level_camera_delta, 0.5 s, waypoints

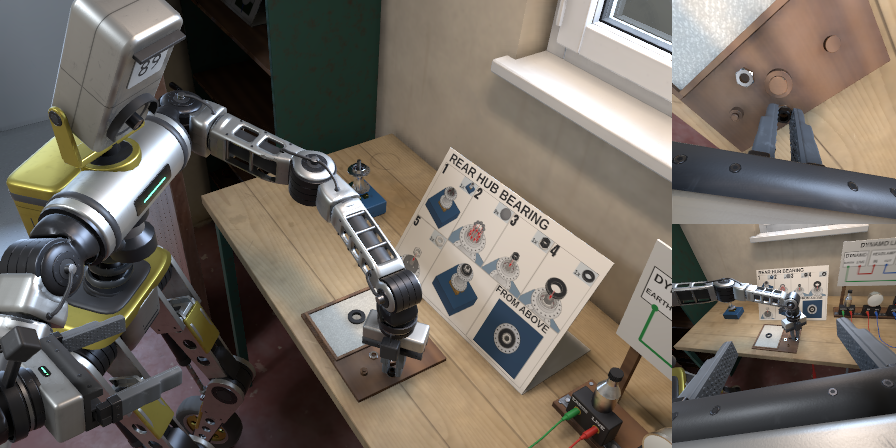R -222 578 452, 69 26 67, 71 -10 -70, 110. L 105 987 734, 0 100 0, 93 0 -36, 15. Base. Camera 1019, 0 65 76, 100 0 0

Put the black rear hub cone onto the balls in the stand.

L497454555497500489495 B500500500
